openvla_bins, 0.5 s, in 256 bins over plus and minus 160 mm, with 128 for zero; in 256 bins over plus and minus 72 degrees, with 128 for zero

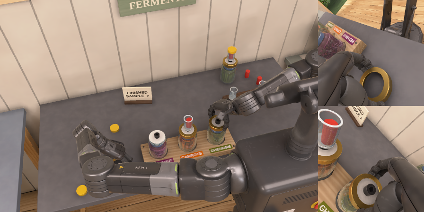R 245 64 1257, 0 68 73, -50 -63 59, 66, tips 15 5 124, 23 87 125, 6 86 125, -10 43 56, -22 42 51. L -174 248 1286, 5 67 74, -99 -8 14, 67, tips 15 -7 124, 24 -88 125, 6 -89 125, -10 -42 56, -22 -42 51. Base. Camera 1134, -5 -66 -75

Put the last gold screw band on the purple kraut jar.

129 130 127 132 184 192 137 128 128 128 128 128 128 128 128 128 128 128 128 128 128 128 128 128 128 128 128 128 137 128 128 128 128 128 128 128 128 128 128 128 128 128 128 128 128 128 128
